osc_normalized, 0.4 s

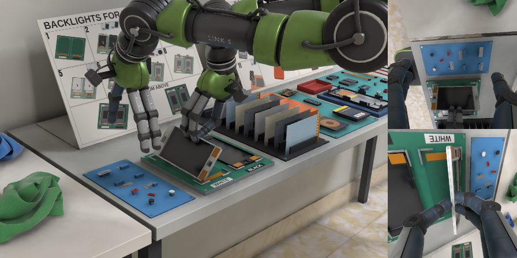R 431 151 875, 8 42 -90, -2 91 42, 0, tips 0 -8 144, 12 8 146, -12 9 146. L 430 319 934, -1 0 -100, 99 -15 -1, 126, tips 0 75 145, 12 -74 147, -12 -74 147. Base. Camera -379 924 1366, 67 -63 -39, -68 -73 3

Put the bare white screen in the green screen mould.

[0.002, 0.019, -0.014, 0.009, 0.038, 0.020, 1.00, 0.000, -0.007, 0.003, 0.000, 0.000, 0.000, 0.000, 0.008, 0.002, 0.000, 0.000, 0.000, 0.000, 0.000, 0.000, -1.00, 0.000, 0.000, 0.000, 0.000, 0.000, 0.000, 0.000, 0.000, 0.000, 0.000, 0.000, 0.000]
